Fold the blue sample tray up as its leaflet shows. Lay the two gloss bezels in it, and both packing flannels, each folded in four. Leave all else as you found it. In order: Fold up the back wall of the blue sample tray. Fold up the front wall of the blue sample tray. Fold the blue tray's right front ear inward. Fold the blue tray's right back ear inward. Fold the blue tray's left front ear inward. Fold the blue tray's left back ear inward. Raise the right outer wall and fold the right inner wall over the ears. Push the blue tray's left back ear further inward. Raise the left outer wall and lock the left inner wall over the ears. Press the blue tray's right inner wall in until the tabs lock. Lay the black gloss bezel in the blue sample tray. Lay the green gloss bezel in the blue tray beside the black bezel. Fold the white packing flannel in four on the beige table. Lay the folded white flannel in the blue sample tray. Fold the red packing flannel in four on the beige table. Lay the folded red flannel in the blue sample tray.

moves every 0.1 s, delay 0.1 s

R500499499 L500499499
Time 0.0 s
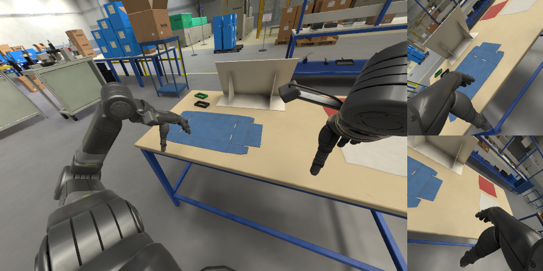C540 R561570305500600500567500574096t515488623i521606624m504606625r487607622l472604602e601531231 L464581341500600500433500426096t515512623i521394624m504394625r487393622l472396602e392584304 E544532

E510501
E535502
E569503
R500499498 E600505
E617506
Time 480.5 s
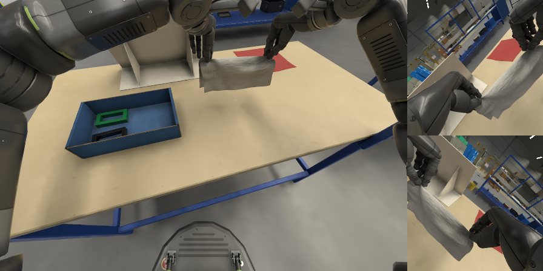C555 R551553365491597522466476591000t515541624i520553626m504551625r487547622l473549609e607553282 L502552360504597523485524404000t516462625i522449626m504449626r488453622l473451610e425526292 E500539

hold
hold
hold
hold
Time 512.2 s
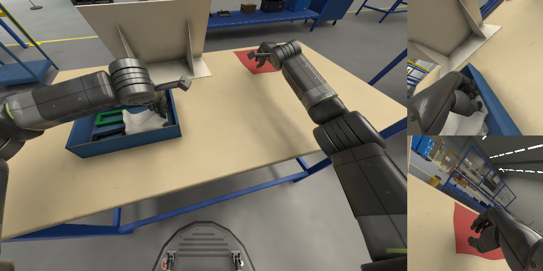C555 R563584414501587550503450587015t515532624i521562625m504562626r488563622l473565609e583567294 L463590336500600502519502402011t514468625i521441625m504443626r488440621l472441609e395552281 E500539

Lt501491499i500505500m500506500r500504500l500506500
Li500505500m500506500r500504500l500506500
Lt500493500i500506500m500506500r500504500l501506500
Lt500498499i500507499m500504499r500504500
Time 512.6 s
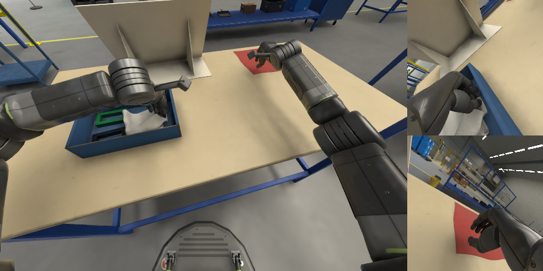C555 R563584414501587550503450587015t515532624i521562625m504562626r488563622l473565609e583567294 L463590336500600503519503402002t515464626i521445626m504448626r488445621l472448610e395552281 E500539

Li500508498m500501499r500504500
L500502498t501484495i499507497m501506497r500506500
Lt502474491i499509496m501508497
L500502499t504467486i499513494m501510496
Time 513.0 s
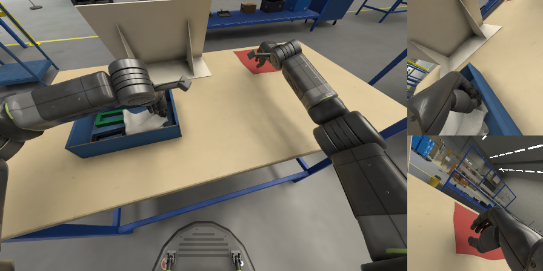C555 R563584414501587550503450587015t515532624i521562625m504562626r488563622l473565609e583567294 L463590336500600502519503402000t515460625i521451625m504450626r488451622l473451610e395552281 E500539

hold
hold
Lm500509495
L500503498t503472486
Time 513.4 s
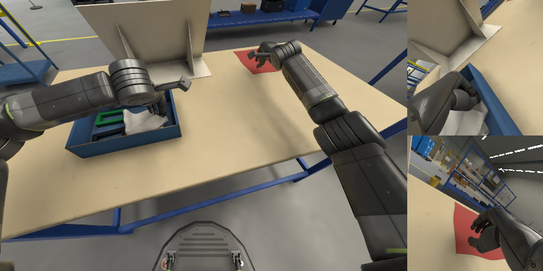C555 R563584414501587550503450587015t515532624i521562625m504562626r488563622l473565609e583567294 L463590336500600503519503402000t515457624i517448626m504451626r488453621l473451610e395552281 E500539

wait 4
L499503499
hold
hold
hold
L499495499
L499490498
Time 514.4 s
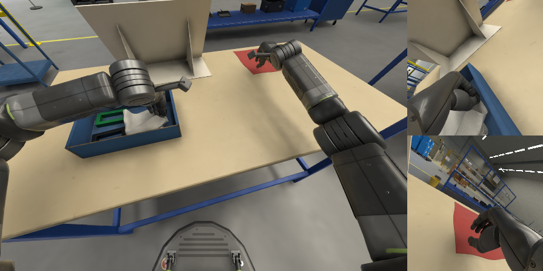C555 R563584414501587550503450587015t515532624i521562625m504562626r488563622l473565609e583567294 L463590336500600503519503402000t514456624i517448626m502452625r488453621l473451610e395552281 E500539

L498480497501500500500
L498473495503500501500
L497467495504500501500
L497469495504500501500
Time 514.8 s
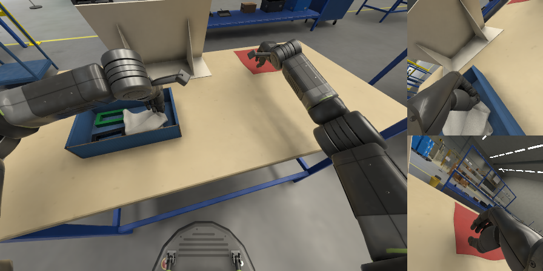C555 R563584414501587550503450587015t515532624i521562625m504562626r488563622l473565609e583566293 L463584335499600504519504402000t514456624i517448626m502452625r488453621l473451610e394550280 E500539

L498479497
L499491498501500500500
hold
hold
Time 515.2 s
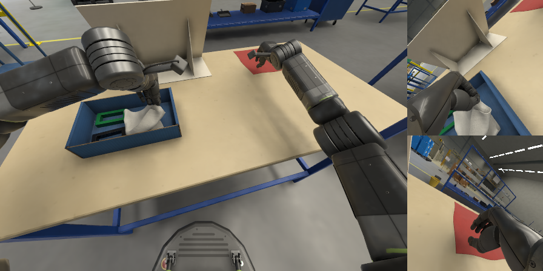C555 R563584414501587550503450587015t515532624i521562625m504562626r488563622l473565609e583567294 L462576334498600507519508402000t514456624i517448626m502452625r488453621l473451610e394546280 E500539

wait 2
R501494495500499501500t500499500m500501500 L500491498502500500500
R502490492499498502500t500498500i500502500m500502500r500501500l500501500 L499481498503501500500e500491499
R503485488498497504500 L498471497504501501500e499486498
R503484485497496505500t500498500i500502500m500502500r500502500l500502500 L498468496505502501500e499485497
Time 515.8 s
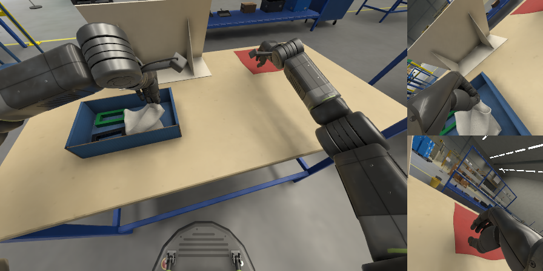C555 R564583413500587550503451587017t515531624i521563625m504563626r488563622l473565609e585566293 L462573334499600509519510402000t514456624i517448626m502452625r488453621l473451610e394545280 E500539

R503483483496495505500 L499467496505502501500e500486498
R501485483496495504500t500499500i500501500m500501500r500502500l500502500 L499467497505502500500e500486498
R501486483496495504500i500501500 L500466497505501500500
R500487482496495505500t500498500i500502500m500502500r500502500l500502500 L500466497505501500500
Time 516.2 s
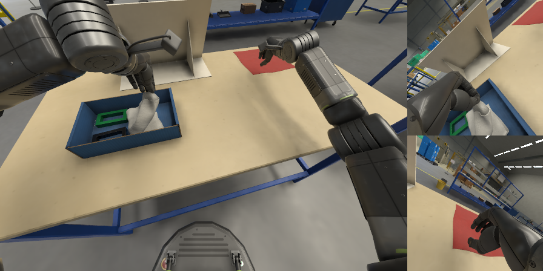C555 R564577408492589545500455589021t515529624i521565625m504565626r488565622l473567609e590565291 L461561333498599516516516403000t514456624i517448626m502452625r488453621l473451610e393539279 E500539

R500487481497496505500r500501500 L501466497505501501500
R500487481497496505500t500498500i500502500r500502500 L501466497505501501500
R499489481496496505500r500501500l499501500 L502466497505502500500
R499489481496495505500t501498500i500501500m500502499r500502500l499502500 L502466498505502500500
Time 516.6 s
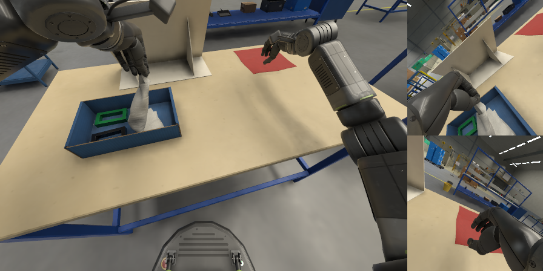C555 R564572401484590541498458591024t514527624i521567625m504567626r487567622l473569609e596565288 L461548333497597522515522404000t514456624i517448626m502452625r488453621l473451610e394534278 E500539

R498489480496495505500i500501500r500501500 L503467498505502500500
R499489480497495505500t500498500i500502500m500502500r500502500l500502500 L504467498506501501500e507482499
R498490480497495505500t500499500r500501500 L506467497506501501500
R498491480496496504500t500498500m500502500r500501500 L507467498506501501500
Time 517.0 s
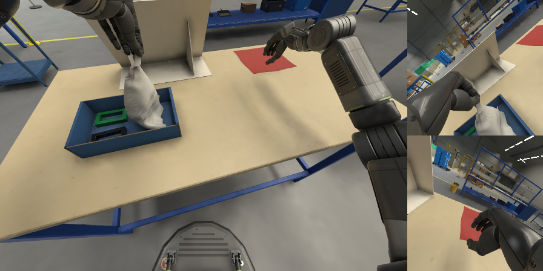C555 R563569393476591535495463593028t515525624i521568625m504568625r487569622l472571609e600565285 L463535332498596529512529405000t514456624i517448626m502452625r488453621l473451610e396528278 E500539

R497491480496496504500t500499500i500501500m500501500r500501500l500501500 L508467498505502500500
R497491481496496505500t500498500i500502500m500502500r500502500l500502500 L509468499505502500500
R496492480496495505500 L510468499505502500500
R496492480496495505500t500498500m500502500r500502500l500502500 L512469500505501500500
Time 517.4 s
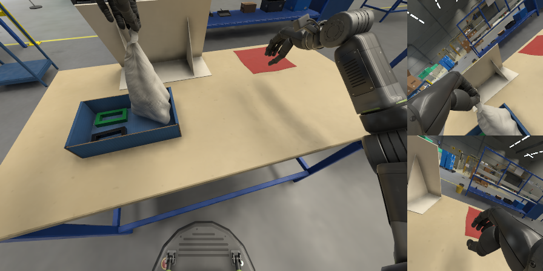C555 R562565386469590529492467594031t515524624i521570625m504570625r487571622l472573609e604565283 L466523332497593535510535407000t514456624i517448626m502452625r488453621l473451610e400522278 E500539

R496492480497495505500i500501500r500501500e508498493 L514469500506501500500
R496492480497496505500t500498500i500502500m500501500r500501500l500502500 L517471500506501501500
R495492480497496504500i500501500m500501500r500501500l500501500 L519473501506502501500
R494493480496495504500t500498500i500502500m500502500r500502500l500501500 L521476502505502500500
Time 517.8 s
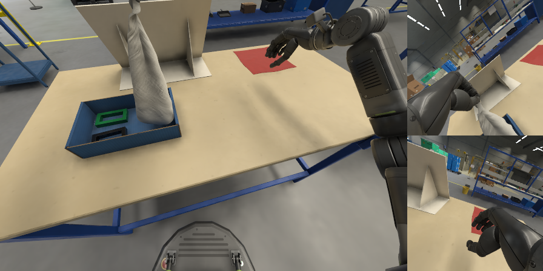C555 R561563379461589523488471595035t515522624i521572625m504572625r487572622l473575609e608565280 L471512333497591542508542410000t514456624i517448626m502452625r488453621l473451610e406516279 E500539

R494493481496495505500i500501500l500501500 L523478503505502500500
R494493481496495505500i500501500 L525480503505501500500
R493493480497495505500l500501500 L528484503506501500500e523488503
R493493480497495505500 L529487503506501500500
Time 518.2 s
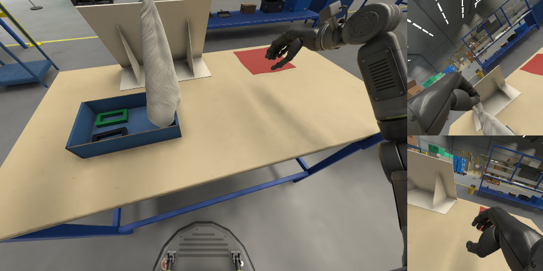C555 R559561371455588516484475595038t515520624i521574625m504574625r487574622l473576609e610566278 L480504335498588548506548412000t514456624i517448626m502452625r488453621l473451610e414511281 E500539

R492494480496496505500 L530491504506502501500
R491494481496496504500 L530493505505502500500
R491495481496495504500 L531497506505502500500
R491494481497495505500 L531498506505501500500
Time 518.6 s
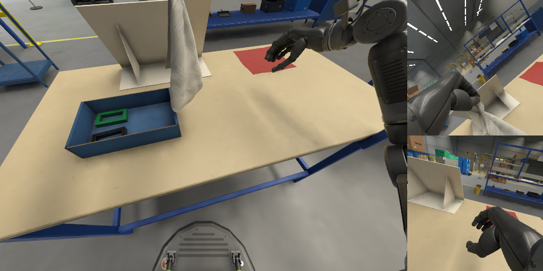C555 R556559364449585509480478595039t515520624i521574625m504574625r487574622l473576609e612566276 L492500338498584554504554416000t514456624i517448626m502452625r488453621l473451610e423507282 E500539

R490495482497495505500 L531500505506502500500
R488495483497496504500 L529501505506501500500e522498503
R489496485497496504500 L524502505505501500500
R491496489497497503500 L518501504503501500500
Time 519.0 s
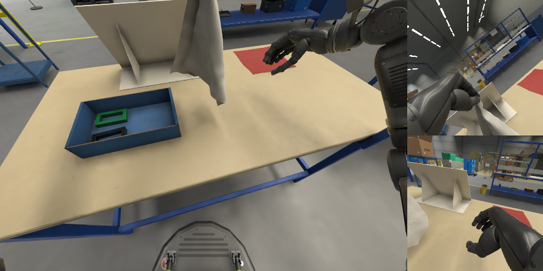C555 R552558357443582502475480595039t515520624i521574625m504574625r487574622l473576609e613568274 L504500340499580559502559420000t514456624i517448626m502452625r488453621l473451610e432507284 E500539

R495498493 L510501501
hold
hold
hold
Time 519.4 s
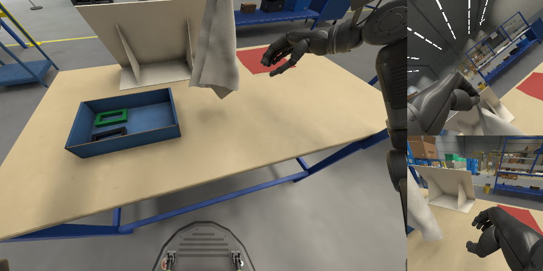C555 R550557354441581498473482595039t515520624i521574625m504574625r487574622l473576609e613568274 L509500342499579561501561421000t514456624i517448626m502452625r488453621l473451610e436506285 E500539

hold
hold
hold
L498499499
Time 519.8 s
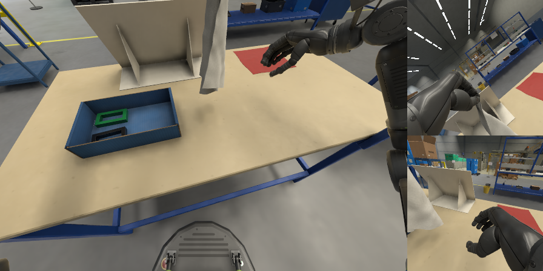C555 R550557354441581498473482595039t515520624i521574625m504574625r487574622l473576609e613568274 L509500342499579562501562421000t514456624i517448626m502452625r488453621l473451610e436506285 E500539

hold
hold
hold
hold
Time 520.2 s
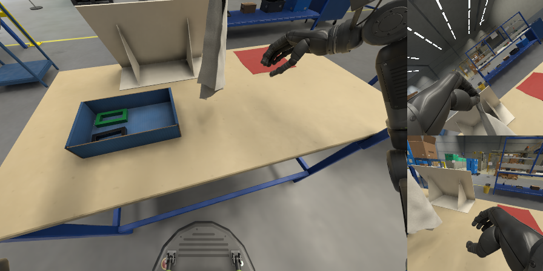C555 R550557354441581498473482595039t515520624i521574625m504574625r487574622l473576609e613568274 L509500342499579561501561421000t514456624i517448626m502452625r488453621l473451610e436507285 E500539

hold
hold
hold
hold
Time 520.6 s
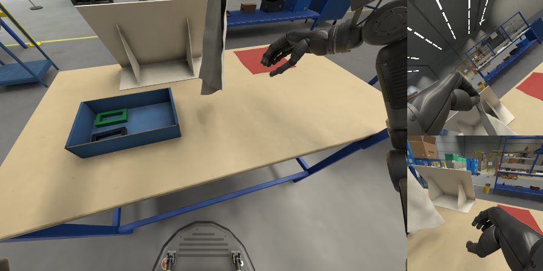C555 R550557354441581498473482595039t515520624i521574625m504574625r487574622l473576609e613568274 L509500342499579561501561421000t514456624i517448626m502452625r488453621l473451610e436507285 E500539

hold
hold
hold
hold
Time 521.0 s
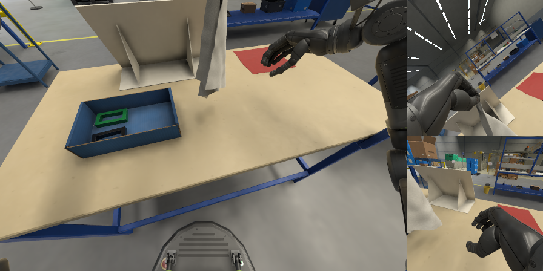C555 R550557354441581498473482595039t515520624i521574625m504574625r487574622l473576609e613568274 L509500342499579561501561421000t514456624i517448626m502452625r488453621l473451610e436507285 E500539

hold
hold
hold
hold
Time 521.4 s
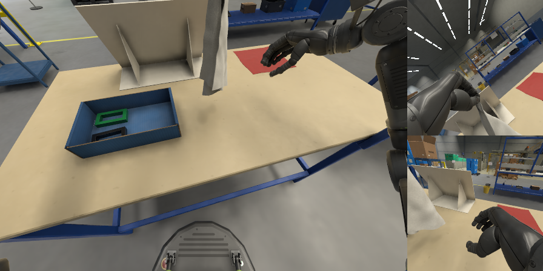C555 R550557354441581498473482595039t515520624i521574625m504574625r487574622l473576609e613568274 L509500342499579561501561421000t514456624i517448626m502452625r488453621l473451610e436507285 E500539

hold
hold
hold
hold
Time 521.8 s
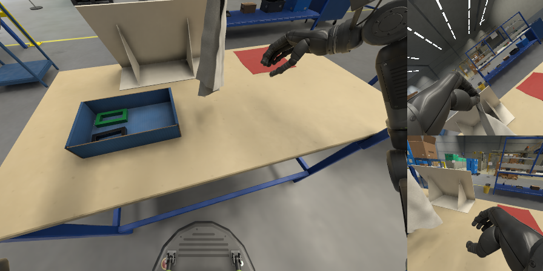C555 R550557354441581498473482595039t515520624i521574625m504574625r487574622l473576609e613568274 L509500342499579561501561421000t514456624i517448626m502452625r488453621l473451610e436507285 E500539

hold
hold
hold
hold
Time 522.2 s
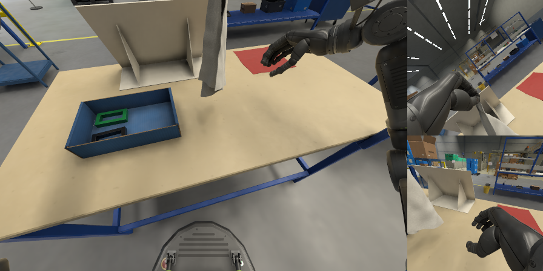C555 R550557354441581498473482595039t515520624i521574625m504574625r487574622l473576609e613568274 L509500342499579561501561421000t514456624i517448626m502452625r488453621l473451610e436507285 E500539

hold
hold
hold
hold
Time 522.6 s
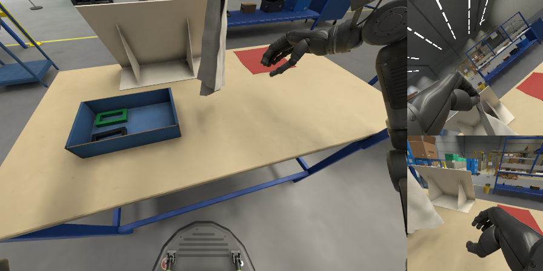C555 R550557354441581498473482595039t515520624i521574625m504574625r487574622l473576609e613568274 L509500342499579561501561421000t514456624i517448626m502452625r488453621l473451610e436507285 E500539

hold
hold
hold
hold
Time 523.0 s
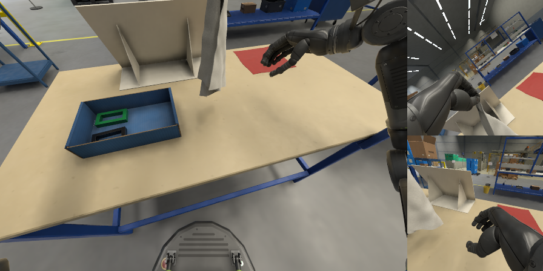C555 R550557354441581498473482595039t515520624i521574625m504574625r487574622l473576609e613568274 L509500342499579561501561421000t514456624i517448626m502452625r488453621l473451610e436507285 E500539

hold
hold
hold
hold
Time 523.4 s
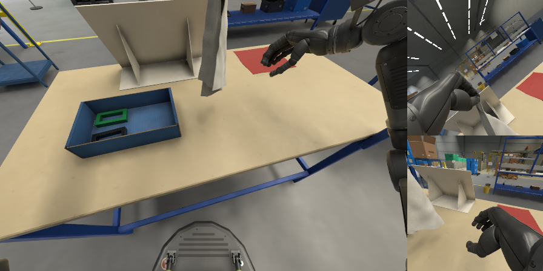C555 R550557354441581498473482595039t515520624i521574625m504574625r487574622l473576609e613568274 L509500342499579561501561421000t514456624i517448626m502452625r488453621l473451610e436507285 E500539

hold
hold
hold
hold
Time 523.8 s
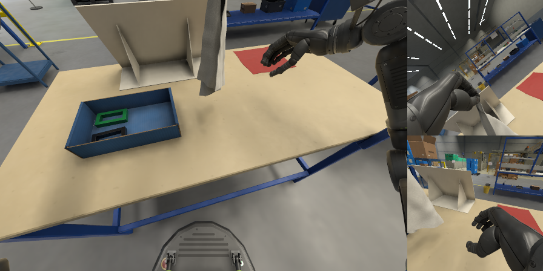C555 R550557354441581498473482595039t515520624i521574625m504574625r487574622l473576609e613568274 L509500342499579561501561421000t514456624i517448626m502452625r488453621l473451610e436507285 E500539

hold
hold
hold
hold
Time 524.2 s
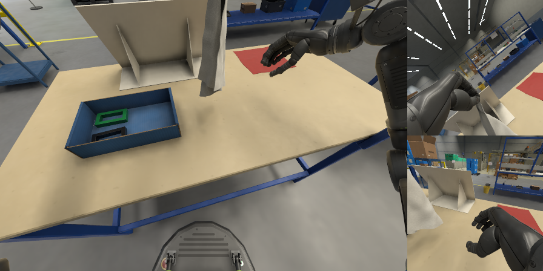C555 R550557354441581498473482595039t515520624i521574625m504574625r487574622l473576609e613568274 L509500342499579561501561421000t514456624i517448626m502452625r488453621l473451610e436507285 E500539

hold
hold
hold
hold
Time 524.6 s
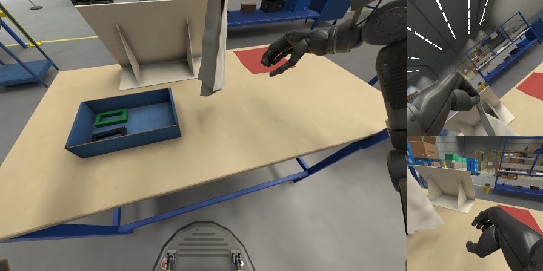C555 R550557354441581498473482595039t515520624i521574625m504574625r487574622l473576609e613568274 L509500342499579561501561421000t514456624i517448626m502452625r488453621l473451610e436507285 E500539

hold
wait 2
R498498498501500499500 L498499499
R496496492503499496500 L496499501
R493493485505497493500 L493499504
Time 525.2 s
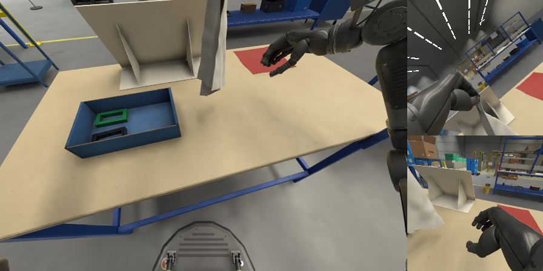C555 R550557353442581499473482595039t515520624i521574625m504574625r487574622l473576609e613568274 L509500342499579561501561421000t514456624i517448626m502452625r488453621l473451610e436507285 E500539

R490491478506496490500 L491499506
R487491475507495488500 L490499507
R485491474508495486500 L489499508
R483491475509495486500e503489499 L489499509
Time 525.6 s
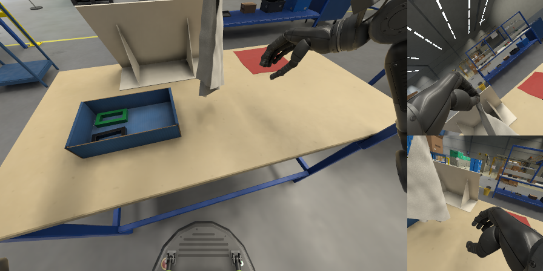C555 R547555346453588503465478591039t515520624i521574625m504574625r487574622l473576609e615566273 L506501345499579561501561421000t514456624i517448626m502452625r488453621l473451610e434508285 E500539

R481492475509495486500 L489499509
R479493476508494487500 L489499509
R478493477508494487500 L490499509
R477494478508494487500 L490499509
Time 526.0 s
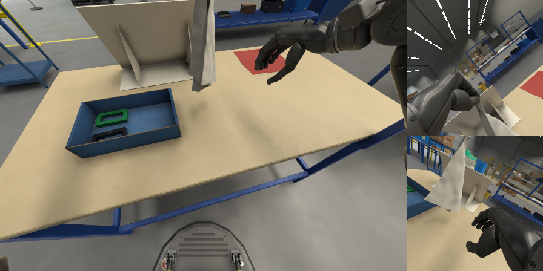C555 R541553337469594511455475586039t515520624i521574625m504574625r487574622l473576609e616562273 L502501349499579561501561421000t514456624i517448626m502452625r488453621l473451610e431509286 E500539

R475494479508495486500 L490499508
R474494480508495486500 L489499508501500500500
R473494482508495486500 L489499508
R473496483508494487500 L489500508
